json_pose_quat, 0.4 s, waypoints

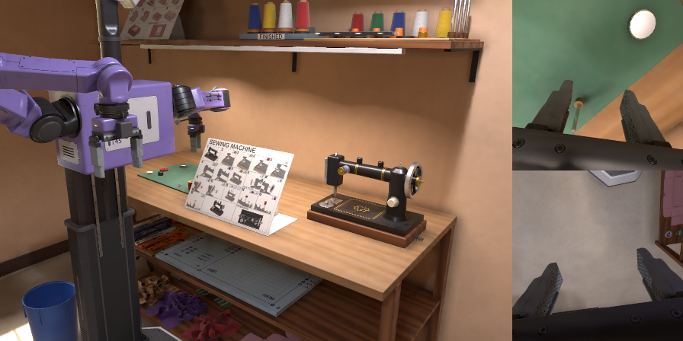R 366 -210 1154, 0 0 -100, 0 100 0, 94. L -311 663 934, 0 0 -100, -50 87 0, 60. Base. Camera 1242 -767 1445, -60 74 -29, 77 63 1
{"right": {"position": [0.366, -0.210, 1.154], "rotation": [0.002, -0.001, 1.000, 0.000], "gripper": 0.094}, "left": {"position": [-0.311, 0.663, 0.934], "rotation": [0.000, 0.258, -0.966, -0.001], "gripper": 0.060}, "base": [0.000, 0.000, 0.000]}

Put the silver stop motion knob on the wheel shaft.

{"right": {"position": [0.368, -0.210, 1.153], "rotation": [0.001, -0.001, 1.000, 0.000]}, "left": {"position": [-0.309, 0.664, 0.935], "rotation": [0.002, 0.258, -0.966, 0.003]}, "base": [-0.077, 0.000, -0.001]}
